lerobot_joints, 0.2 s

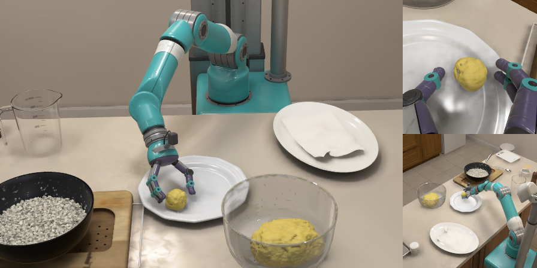R joints 25 50 72 58 47 -35, 669 -136 41, 74 32 -59, 52 -83 19, 65, tips 0 -40 122, 10 39 123, -10 39 123. Torso joints 518. Camera 1841 -39 916, -85 -2 -52, -1 100 -3
{"j1.pos": 25.5, "j2.pos": 50.0, "j3.pos": 71.8, "j4.pos": 57.7, "j5.pos": 47.1, "j6.pos": -34.6, "grip.pos": 62, "thumb_x.pos": 0.0, "thumb_y.pos": -40.4, "thumb_z.pos": 122.5, "index_x.pos": 9.7, "index_y.pos": 39.3, "index_z.pos": 123.0, "middle_x.pos": -9.7, "middle_y.pos": 39.2, "middle_z.pos": 123.3, "t1.pos": 518.3}

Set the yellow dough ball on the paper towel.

{"j1.pos": 25.1, "j2.pos": 51.2, "j3.pos": 71.2, "j4.pos": 58.7, "j5.pos": 46.5, "j6.pos": -35.2, "grip.pos": 62, "thumb_x.pos": 0.0, "thumb_y.pos": -41.1, "thumb_z.pos": 122.0, "index_x.pos": 9.7, "index_y.pos": 39.3, "index_z.pos": 123.1, "middle_x.pos": -9.7, "middle_y.pos": 39.4, "middle_z.pos": 123.3, "t1.pos": 518.3}
